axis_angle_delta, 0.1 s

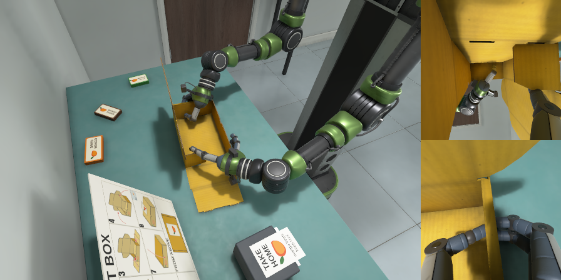R 575 -131 16, 55 -16 -82, -20 -98 6, 5, tips 0 -11 127, 12 11 129, -12 11 129. L 544 79 65, 6 -94 -34, 99 1 15, 126, tips 0 75 146, 12 -73 147, -12 -74 146. Base. Camera 771 521 714, -27 -56 -78, -91 41 2

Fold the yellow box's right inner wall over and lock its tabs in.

right position: 0.1 0.0 -1.8; rotation: -0.61 -0.73 -0.30 4.0; gripper: 0.0; thumb: 0.0 0.4 -0.2; index: 0.0 -0.3 -0.1; middle: 0.0 -0.3 -0.1
left position: -0.4 -0.1 -1.5; rotation: -0.06 1.00 -0.03 4.3; gripper: 11.7; thumb: 0.0 -1.4 0.5; index: 0.0 0.0 -0.1; middle: 0.0 0.0 0.0
base: 0.0 0.0 0.0
